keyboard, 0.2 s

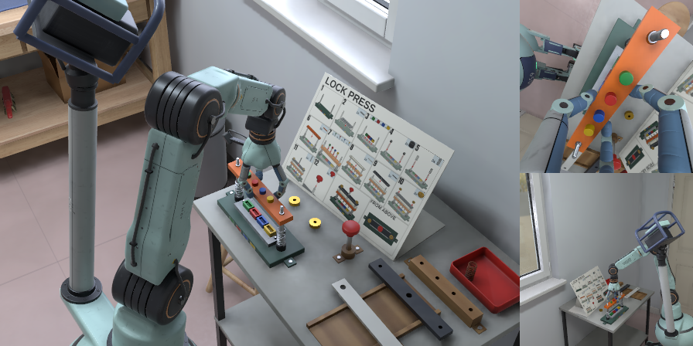R -6 1057 1166, -4 100 -3, 85 5 52, 58, tips 0 -24 151, 38 22 146, -37 22 147. Base. Camera 1990, 0 65 76, 100 0 0

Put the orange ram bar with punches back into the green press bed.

> f24 x15
